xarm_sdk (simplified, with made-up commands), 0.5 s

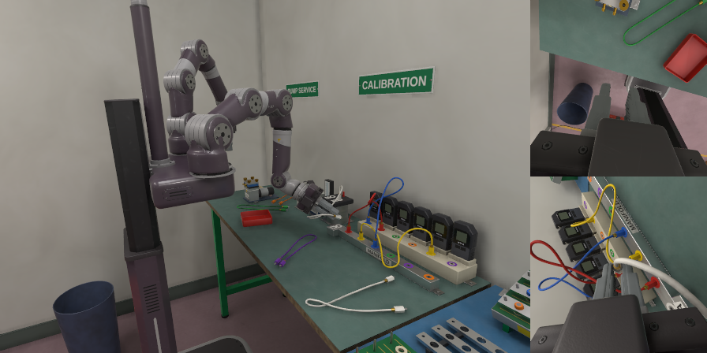R 469 -205 128, 56 -66 -50, -36 35 -87, 12. L 295 397 303, 0 0 -100, 10 -99 0, 23. Base. Camera -150 -1020 533, 40 88 -25, 91 -42 -5
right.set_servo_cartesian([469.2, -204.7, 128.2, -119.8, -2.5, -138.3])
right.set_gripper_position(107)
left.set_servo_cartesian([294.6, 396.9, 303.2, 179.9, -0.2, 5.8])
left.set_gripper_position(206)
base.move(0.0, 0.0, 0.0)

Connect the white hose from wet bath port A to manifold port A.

right.set_servo_cartesian([503.5, -162.6, 139.7, -127.5, -24.9, -105.0])
right.set_gripper_position(0)
left.set_servo_cartesian([294.5, 396.7, 303.3, 179.9, -0.2, 5.8])
base.move(0.1, 0.0, 0.0)
